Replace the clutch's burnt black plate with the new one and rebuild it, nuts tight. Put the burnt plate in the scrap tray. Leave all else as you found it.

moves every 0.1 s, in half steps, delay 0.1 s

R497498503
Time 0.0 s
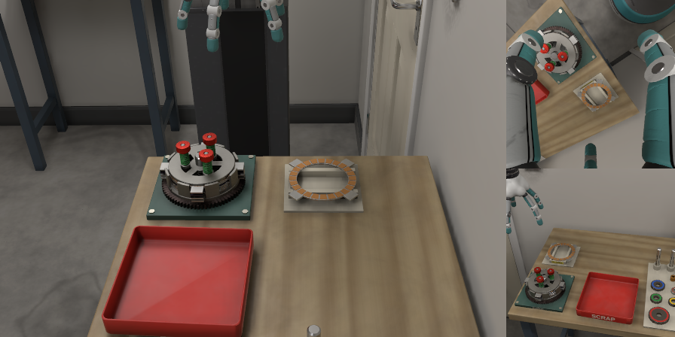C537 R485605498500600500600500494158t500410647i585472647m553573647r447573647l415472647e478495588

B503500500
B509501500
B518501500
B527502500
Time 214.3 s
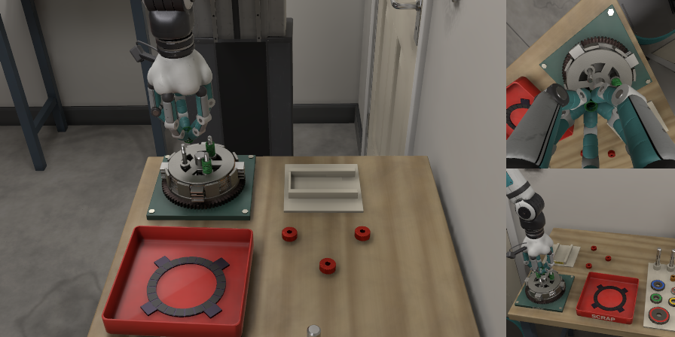C537 R461645477500600500600500495012t500487646i513495646m508511646r492511646l487496646e468498534

R488504511
hold
R499498501
hold
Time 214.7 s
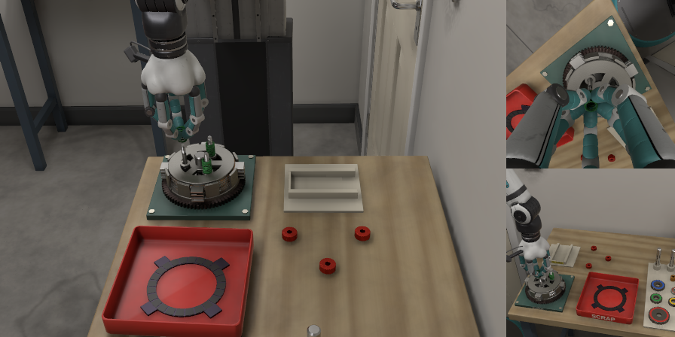C537 R459646479500600500600500495012t500487646i513495646m508511646r492511646l487496646e467498534

hold
hold
R499506501m492487492l514504492
R499516501
R497522503
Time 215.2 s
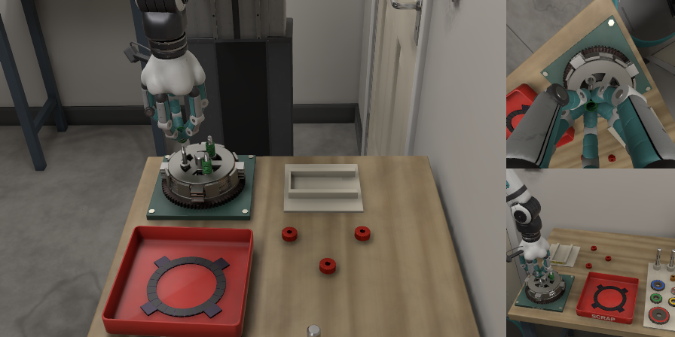C537 R459647479500600500600500495012t500487646i513495646m508511646r492511646l487496646e467498533

R497524503
R500530503
R500534503
R499530501
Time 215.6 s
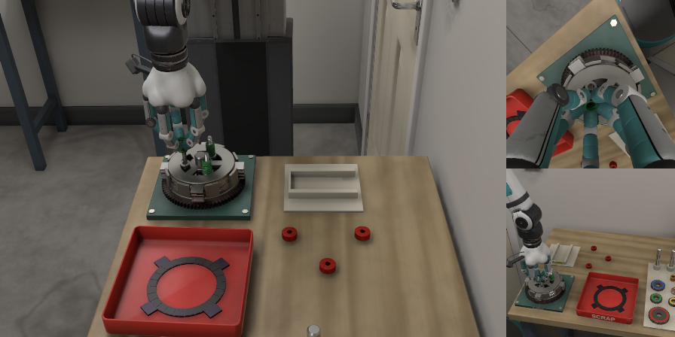C537 R459654479500600501600500495012t500487646i513495646m509512646r492511646l488496646e466503527

R499520501t500508496i489503494m494490494r507491494l511503494
R499510501t500503499i496501498m498497498r502497498l504501498
Rt500499500i501500500m500501500r500501500l499500500
hold
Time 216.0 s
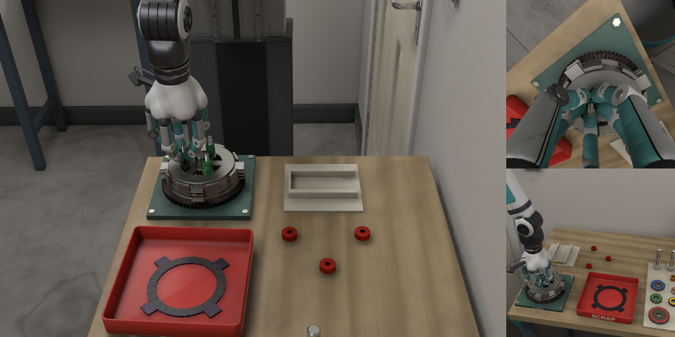C537 R459658479500600500600500495012t500486647i514495647m509512647r492511646l487496646e466504525

Rm501500500r500501500
R500498503500498500500t500499499i501500499m501500499r499500499l499500499
Rt500497499i503499499m502502499r498502499l497499499
Rt500495499i504499499m502503499r497503499l496498499
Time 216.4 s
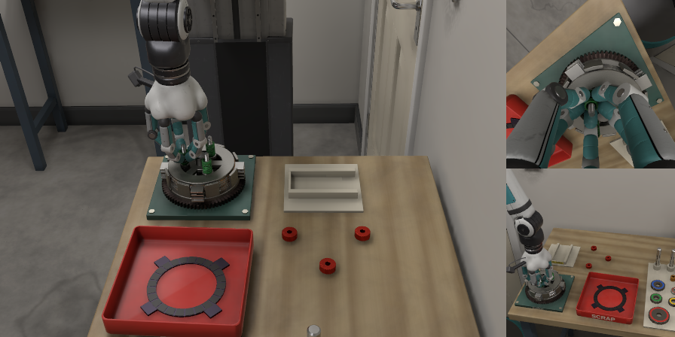C537 R459658479500600500600500495016t500485647i516495647m510513647r491513647l486495646e466504525

Rt500496500i503499500m502503500r498503500l497499500
Rt500498501l498499501
hold
R499496501499498499500t500497501i503499501m502503501r498503501l496499501
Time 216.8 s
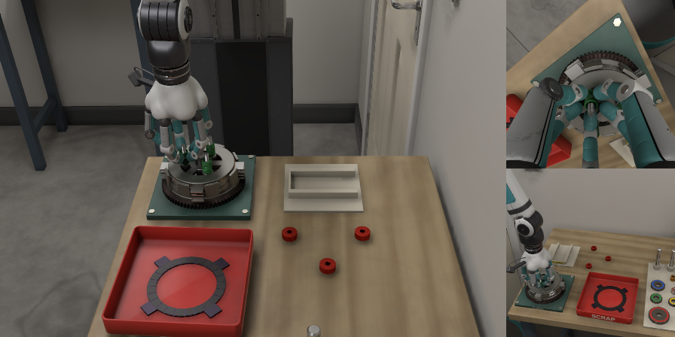C537 R459658479500600500600500496023t500480646i519494646m512516646r489515646l482494646e466504525

R497480503499490499500t500494500i505498501m503504501r497505501l494498501
R499464501500482500500t500495500
R506458498500474500500m502503500r498503500l496499500
R513460494500468500500
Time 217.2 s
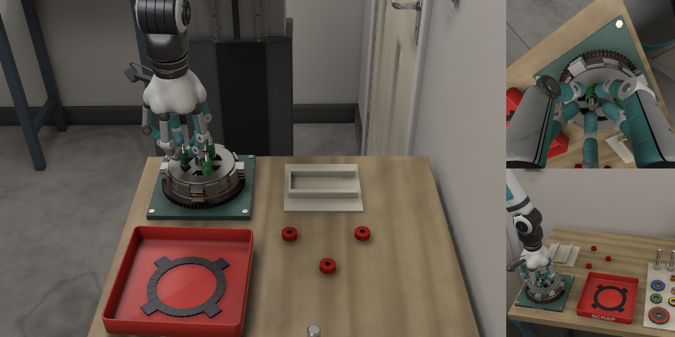C537 R459653479500600500600500506033t500475647i523492647m514519647r486520647l477492647e467501529

R521472484500464500500i501500500
R530486476500464500500
R540496470500464500500
R550498463500464500500
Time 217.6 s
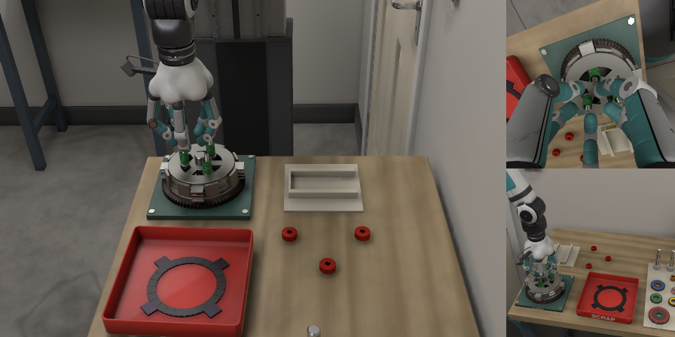C537 R465648474500600500595500532035t500475647i524492647m515521647r485520646l476492647e471500529

R562500453500464500500
R573506446499464499500
R576518444499464499500
R573528443500464500500
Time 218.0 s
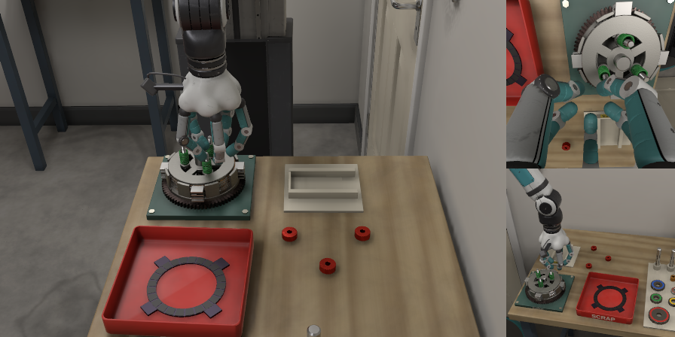C537 R479649463500600500582500557035t500475647i524492647m515521647r485520646l476492647e478506523

R571536445500464500500
R570538446499464499500
R565538450499464499500
R561534454499466499500
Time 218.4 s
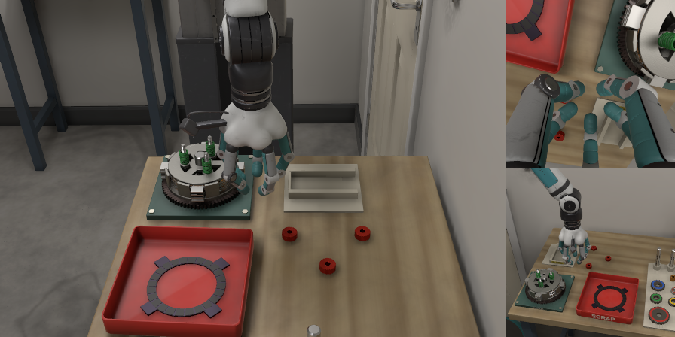C537 R495657450499600501563500578035t500475647i524492647m515521647r485520646l476492647e487517513

R546526465499472499500
R531518478499478499500
R515508490499488499500
hold
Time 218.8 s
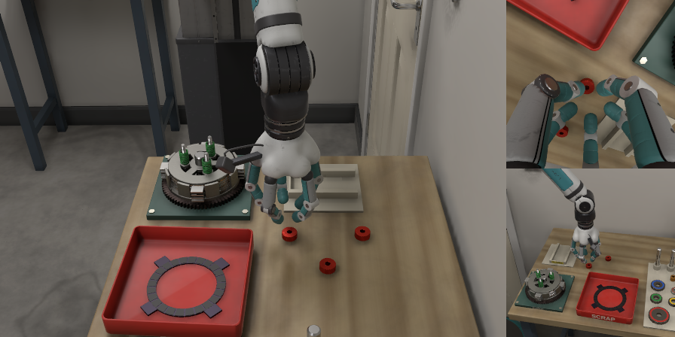C537 R505663443500600501546500589035t500475647i524492647m515521647r485520646l476492647e491524509

hold
hold
R497512503
R499528501
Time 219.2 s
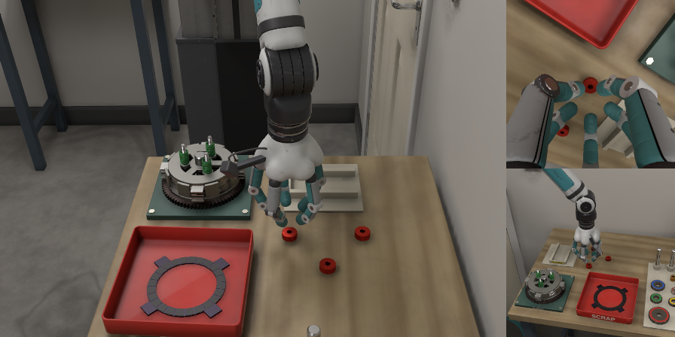C537 R505664442500600500546500589035t500475647i524492647m515521647r485520646l476492647e491525508

R499540501
R499544501
R499538501
R498528504t500502500i498501500m499498500r501499500l502500500
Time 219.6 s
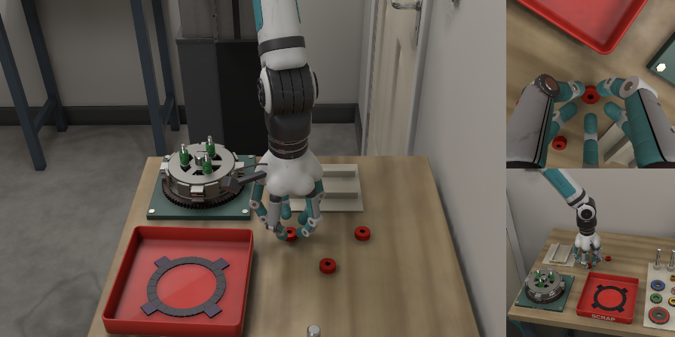C537 R505672442500600500546500589035t500475647i524492647m515521647r485520646l476492647e491530506

Rt500505500i495502500m497496500r503496500l505501500
R499500501t500505500i494502500
R499498501499498499500t500505500i494502500m496496500r503496500l505502500
Rt500505500i494502500m496495500r503496500l505502500
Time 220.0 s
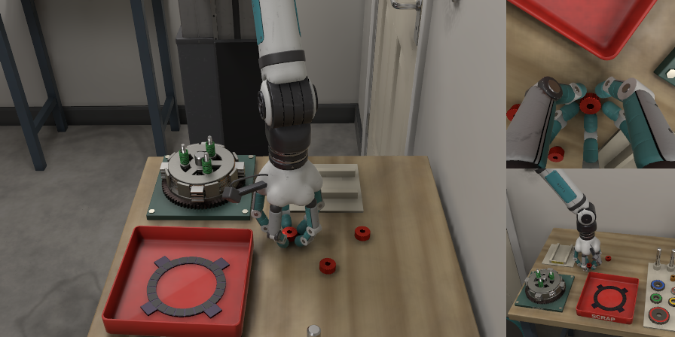C537 R505676442500600500546500589027t500479647i520494647m513518647r488517647l480493647e492533504

Rt500505500i494502500r503496500l505502500
Rt500502499i497501499m499498499r501498499l502501499
R499500501t500507496i489503494m494491494r506491494l510503494
Rt500513492i481506487m489484488r511484488l518506488
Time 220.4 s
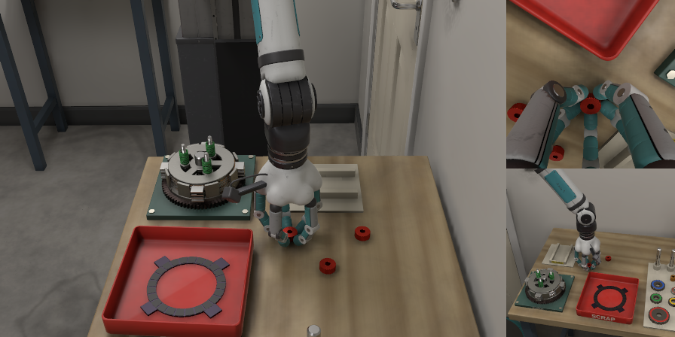C537 R505675442500600500545500589023t500481647i518495648m511516648r488516648l481494648e491532504

R499496501t500516490i477507484m486481485r514481485l522507485
R499480501i478507485l522507486
R497464503m487482487r513482487
R494454508l521507487
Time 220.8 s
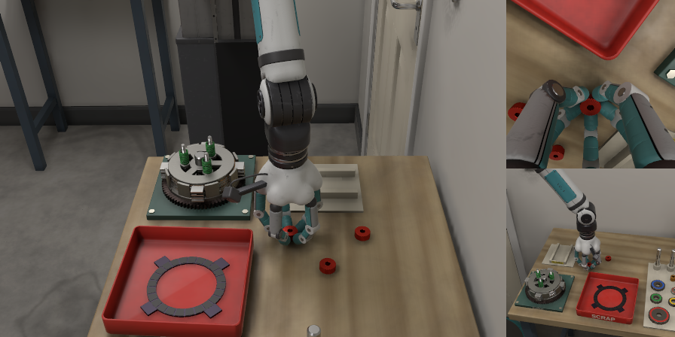C537 R505674442500600500545500589020t500483646i516495646m511514646r489515646l483494646e491531505

R488452516
R480456523
R473464532
R463466543
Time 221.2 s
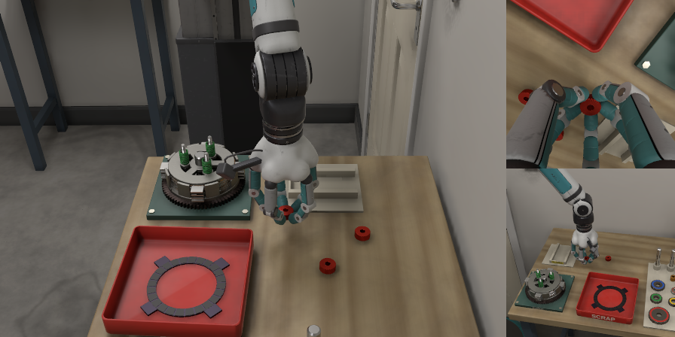C537 R502664446500600500545500589020t500483646i516495646m511514646r489515646l483494646e489521511

R457462551
R450456561
R445452568
R442454570
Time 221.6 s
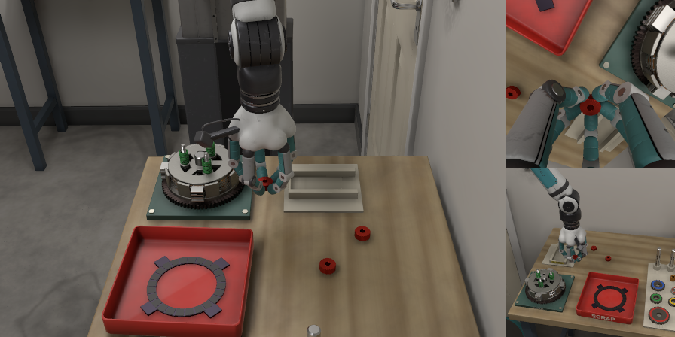C537 R494656456501600500545500589020t500483646i516495646m511514646r489516646l483494646e484512517

R442460570501500501500m486483487r512481487
R442470570
R445482568
R454494554
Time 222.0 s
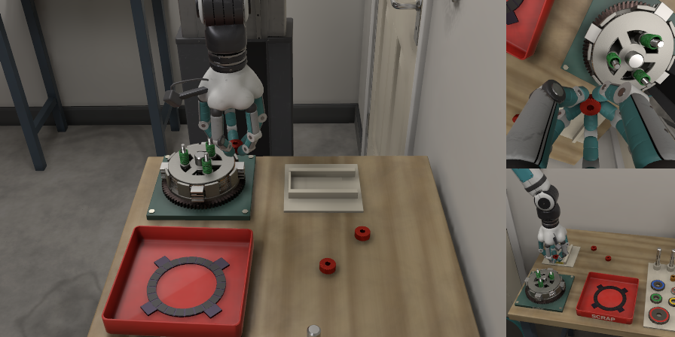C537 R481648471500600499545500589020t500483646i516495646m510515646r489515646l483494646e478501529

R466498540
R474500531
R479502527
R480506523
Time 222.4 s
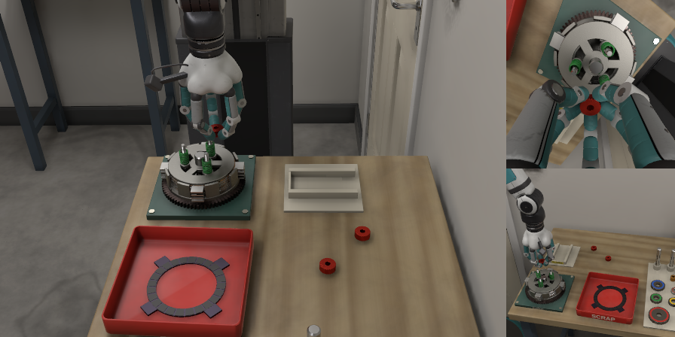C537 R473647482500600500545500589020t500483646i516495646m510515646r489515646l483494646e474497534

R483508520
R491504511500502500500
R497500505
hold
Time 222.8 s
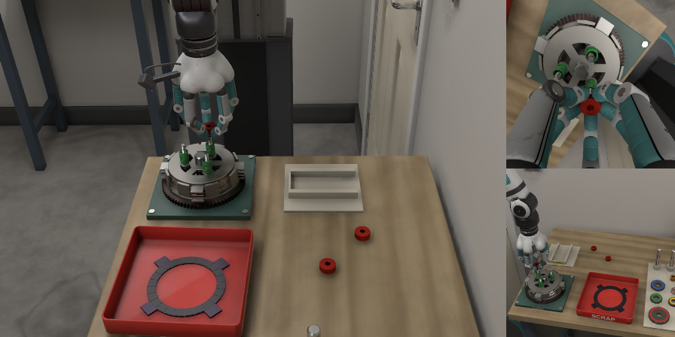C537 R470649485500600500546500589020t500483646i516495646m510515646r489515646l483494646e473497534

hold
R497510500
R496520501
R496520501t500514492i479507486l521508487
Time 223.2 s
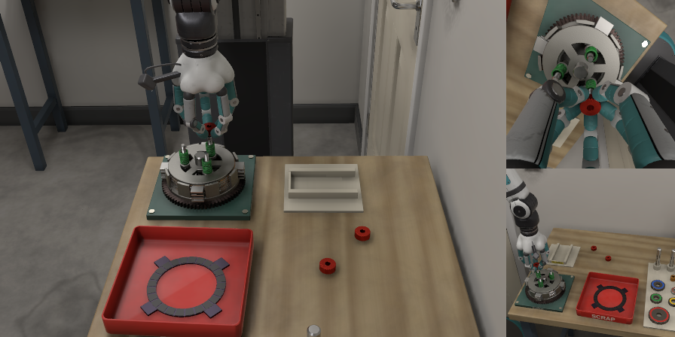C537 R470650485500600500546500589020t500483646i516495646m510515646r489515646l483494646e473498533

R499516501
R499508501
hold
hold
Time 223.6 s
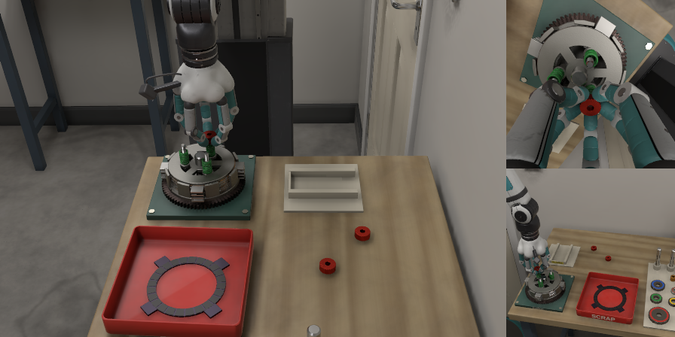C537 R470653485500600500546500589020t500483646i516495646m510515646r489515646l482494646e472500530

R499500501500544500500
R499500501500588500500
R499500501500604500500
R497500500500604500500
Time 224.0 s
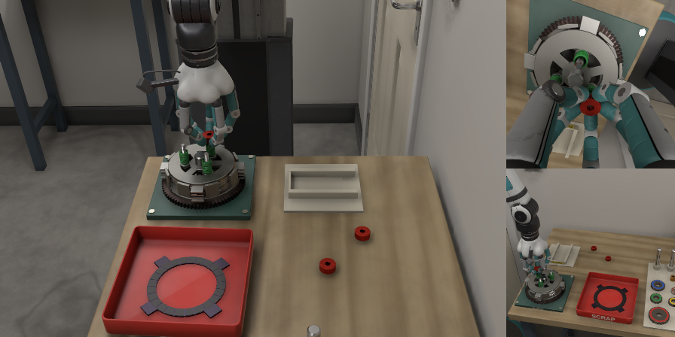C537 R470653485500600500578500562020t500483646i516495646m510515646r489516646l482495646e472500530

R497500500499604501500
R497500500499606501500
R497500500500606500500r511480486
R497500500500606500500
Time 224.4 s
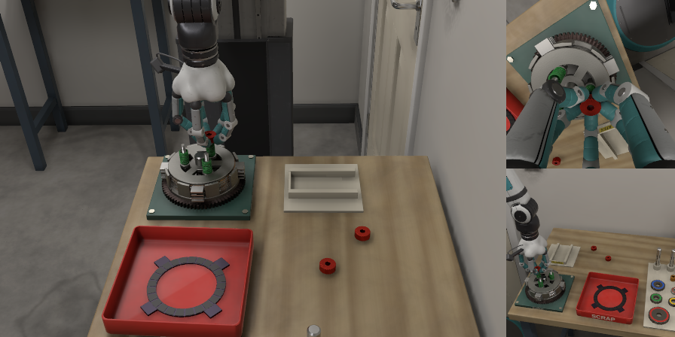C537 R470654485500600500599500488020t500483646i516495646m511515646r489516646l482495646e472500530

R497500500500606500500
R496500498500606500500
R496500498500606500500
R496500498500606500500
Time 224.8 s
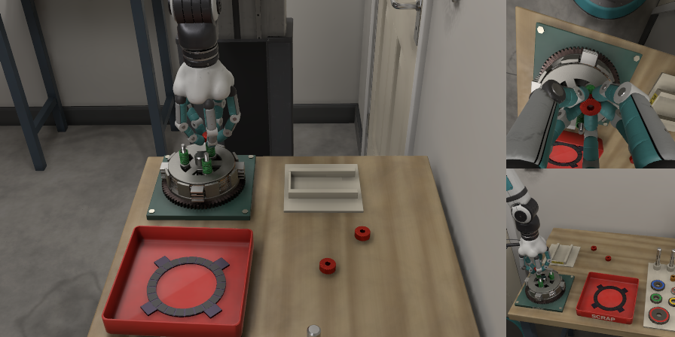C537 R470654485500600500561500421020t500483646i516495646m511514646r489515646l483495646e473500530

R496500498497606500500
R494498500499606501500
R494498500500606500500
R494500500499606499500
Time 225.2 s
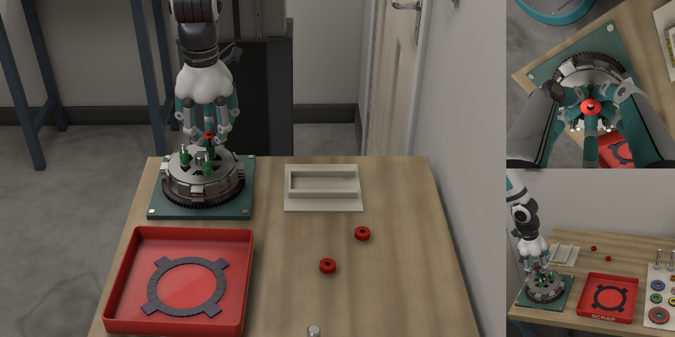C537 R471654485500600500486500401020t500483646i516494646m511514646r490515646l483494646e473500530

R494498500499606499500
R494498500500606500500
R496498501500606500500
R496498501499606501500i479509486m485485487r510481487l521507487
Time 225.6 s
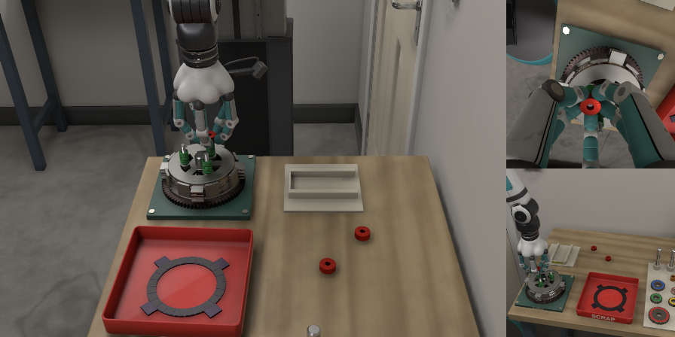C537 R471654485500600500425500434020t500482646i516494646m511514646r490515646l483494646e472500530

R496498501499606501500
R496498501500604500500
R496498501500604500500
R496498501500606500500
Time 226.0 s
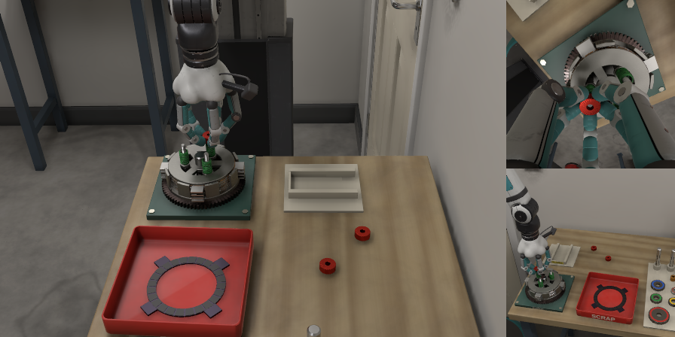C537 R470654485500600500400500507020t500482646i516495646m510514646r489514646l482493646e472500530

R497498503500606500500
R497498503500606500500
R497498503500604500500t500513493i481507489m488486490r511483489l520507488
R497498503499572501500t500506497i491503495m495493496r505492495l509503495
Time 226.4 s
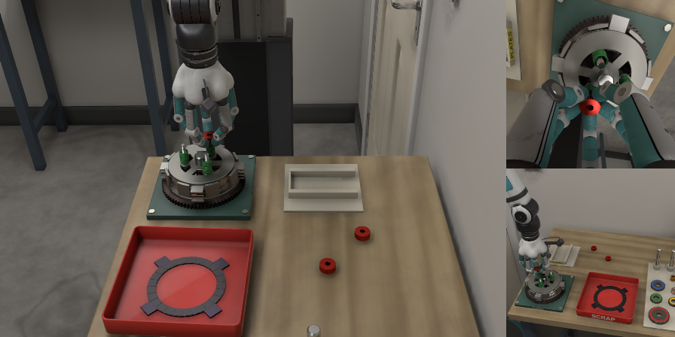C537 R470654485500600500443500582020t500482646i516495646m509515646r488514646l482493646e472500530

R497498503499530501500t500499500i500499500m500499500r500499500l501500500
R499498501500506500500i501500500m500501500r500500499l499500500
R500498503500498500500t500499500m500501500
R500500503500466500500i501500499m500501499r500500499l500500499
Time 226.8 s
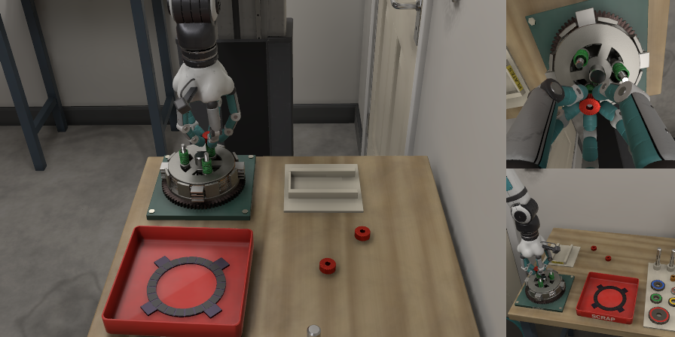C537 R470654485500600500464500593024t500480647i518494647m511516647r487516646l480493647e472500530

R500500503500424500500t500498499i501500499m501501499r499501499l499500499
R499498501500402500500t500497499i502499499m502502499r498502500l497499499
R499498501500398500500r498503500l498499500
R499498501500396500500t500499500m501501500r499501500
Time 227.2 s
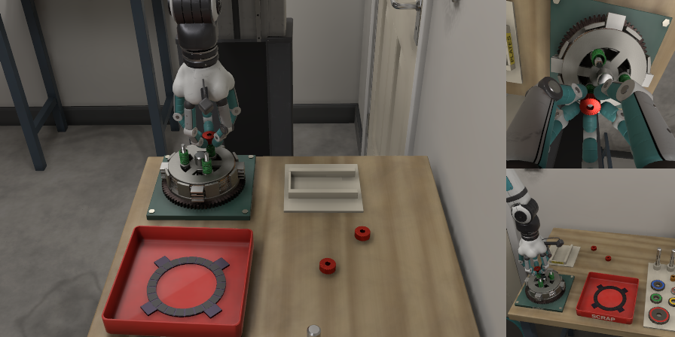C537 R470654485500600500419500558027t500478646i519494646m512517646r486517646l479492646e473500530

R499498501500396500500i502499501m501501501r500500501
R497498503500396500500t500500501r501500501l500501501
R498498504500396500500i502499501m501501501
R500500503500396500500r501501500l500501500
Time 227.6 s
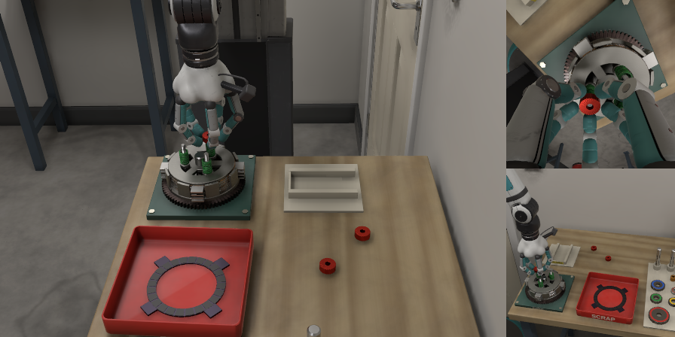C537 R470654485500600500401500483030t500477646i521493647m513519646r486518646l478492647e473500530

R499500501500396500500t500499500
R499498501500396500500
R499498501500396500500
R499498501500396500500
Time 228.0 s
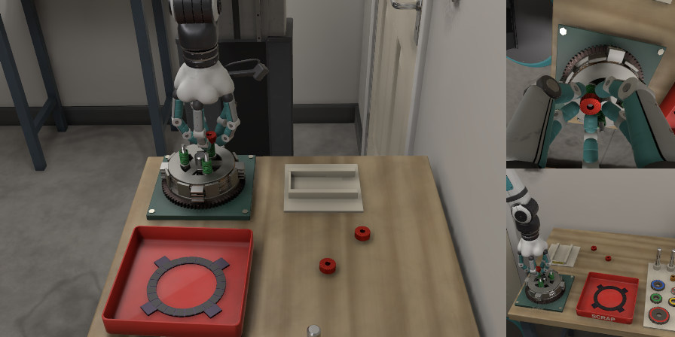C537 R470654485500600500435500424031t500477647i522493647m513519647r487519646l478493646e473500530

R497498503500396500500
R497498503500396500500
R499500501500396500500
R499500501500396500500
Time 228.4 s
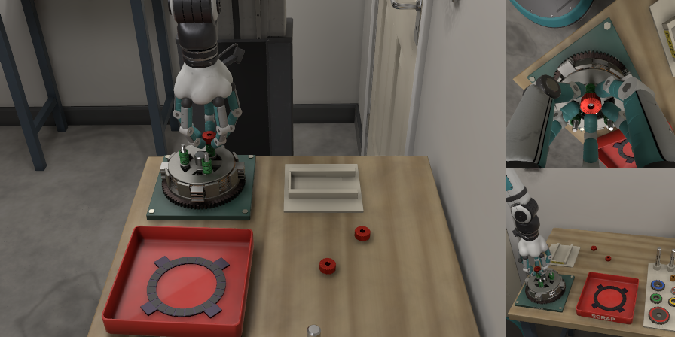C537 R470654485500600500509500400031t500476646i522493647m513519647r487519646l478493646e473500530

R499498501500396500500
R500498503500396500500
R500498503500396500500
R499498501500396500500
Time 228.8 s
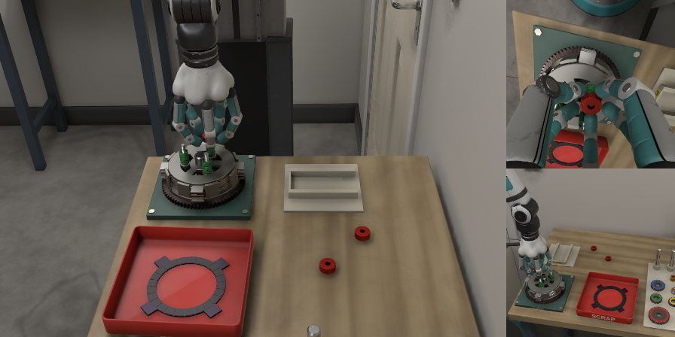C537 R471654485500600500583500445031t500476646i522493647m513519647r487519646l478493646e473500530

R499498501500396500500
R497498503500396500500
R497498503500396500500
R499498501500396500500
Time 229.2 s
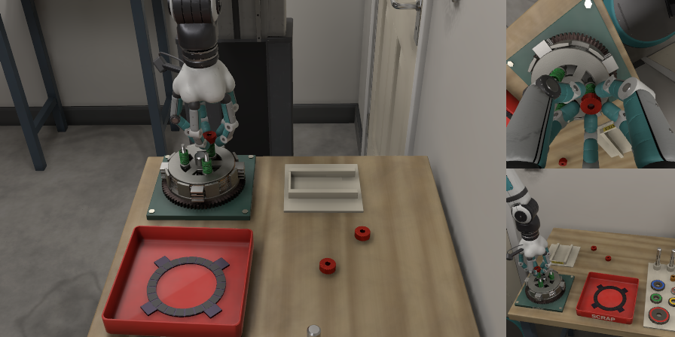C537 R470654485500600500599500511031t500476646i522493647m513519647r487519646l478493646e472500530

R500500503500396500500
R500500503500396500500
R499498501500416500500t500503500i497501500m498497500r501498500l503501500
R499498501499458499500t500505500i495502500m497495500r502496500l504501500
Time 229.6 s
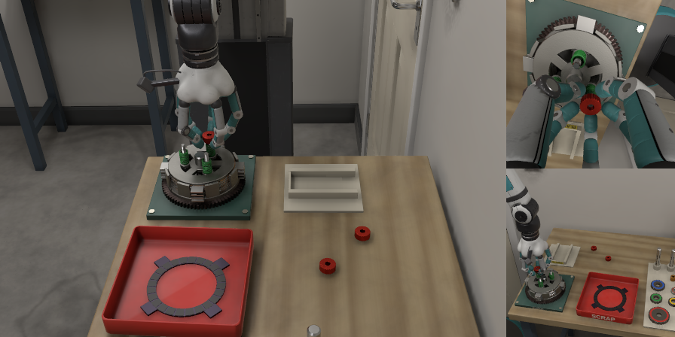C537 R471654485500600500555500584031t500476646i522493647m513519647r487519646l478493646e473500530

R497498503i495502500l504501500
R497498503500502500500t500505500i494502500m497495500r503496500l505502500
Rt500503500i499500499m500499499r501500500l501500500
Rt500505497i491503495m495492495r505493496l508503496
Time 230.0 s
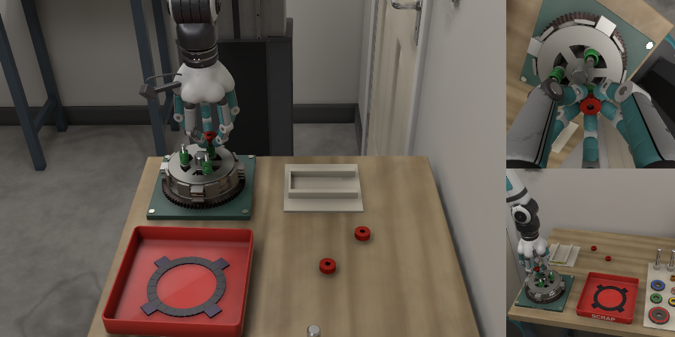C537 R470654485500600500546500589023t500481647i518494648m511516648r488516647l481494647e472500530

Rt500511493i483505489m489485489r510486490l516505490
Rt500515490i477508485m485480484r514481485l522507485
Ri478507486m486481485r513482486
R499496501500520500500t500514492i479507487m486481486l521507487
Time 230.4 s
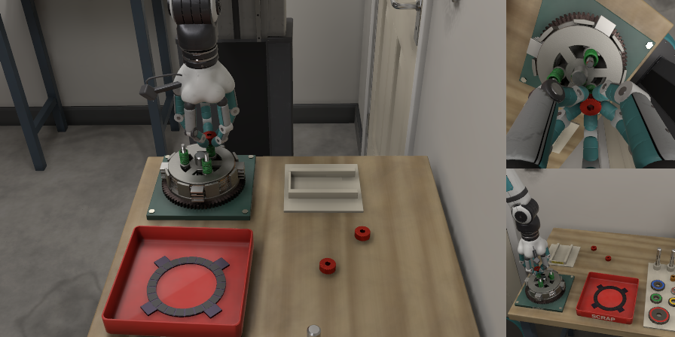C537 R470654485500600500547500588020t500482646i517495646m510515646r489515646l483494646e472500530

R499496501500562500500r512482487
R499496501499592501500
R499496501499602501500
R499496501500604500500
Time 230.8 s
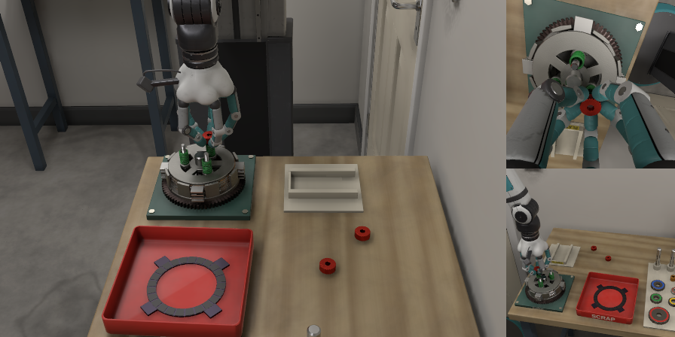C537 R470654485500600500578500563020t500482645i516494646m511514646r490515646l483494646e473500530

R499496501499604499500
R499496501499604499500
R499496501500604500500
R499496501500604500500
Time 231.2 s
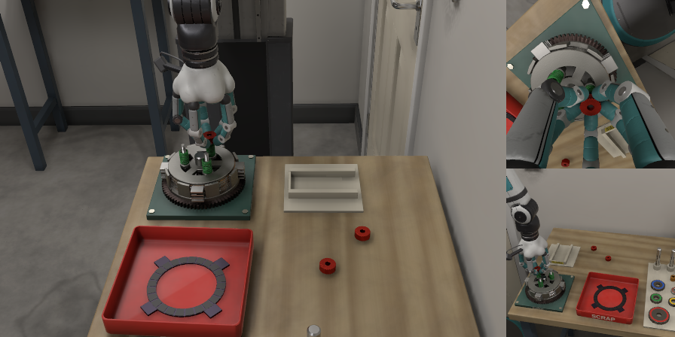C537 R470654485500600500599500489020t500482646i517494646m511514646r490515646l483494646e472500530

R499496501500604500500
R499496501500606500500
R499496501500606500500
R497496500500604500500i480509487m485483486r511481487
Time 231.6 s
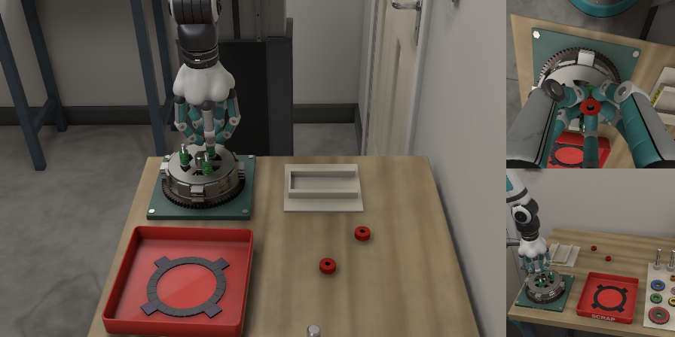C537 R471654485500600500561500421020t500482646i517494646m511514646r490515646l483494646e473500530

R497496500500604500500
R499496501500604500500
R499496501500604500500
R496496501500604500500
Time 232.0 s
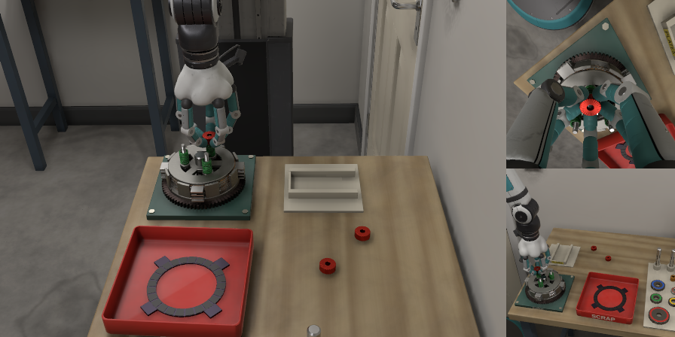C537 R471654485500600500486500401020t500482646i517495646m510515646r489515646l483494646e473500530

R497496503499604501500
R497496503499604501500
R497496503499604499500i480507487m486482487l521509486
R497496503499604499500
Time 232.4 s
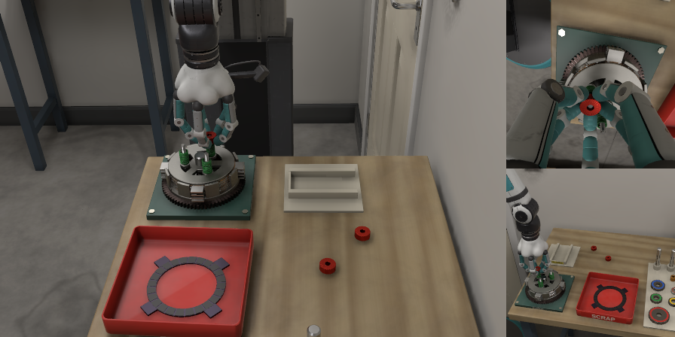C537 R471654485500600500414500448020t500482646i517495646m510515646r489515646l483494646e473500530

R497494503500604500500
R497494503500604500500
R497496503500604500500
R497496503500604500500
